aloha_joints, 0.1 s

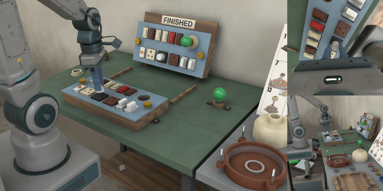R joints -2 -11 5 141 -4 49 69, 325 20 92, 4 -6 -100, -86 -50 0, 24. Torso joints 398. Camera -324 -735 565, 67 58 -47, 64 -77 -4
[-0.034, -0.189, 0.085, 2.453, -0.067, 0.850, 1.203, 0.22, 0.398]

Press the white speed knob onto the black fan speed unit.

[-0.035, -0.188, 0.087, 2.458, -0.065, 0.845, 1.205, 0.12, 0.398]
